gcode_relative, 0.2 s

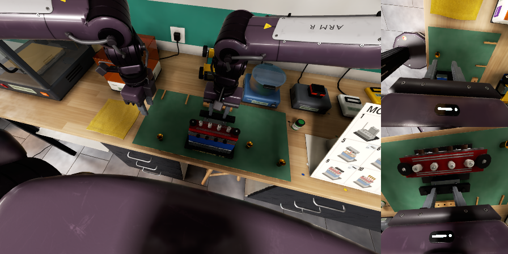R 463 2 907, 0 0 -100, 1 100 0, 40. L 400 241 946, 0 0 -100, 100 0 0, 35. Base. Camera 121 19 1359, 50 12 -86, 24 -97 0

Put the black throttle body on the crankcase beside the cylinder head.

T1 G91 G1 X-2.5 Y4.0 Z-5.2 A0.0 B0.0 C0.0 S29.6
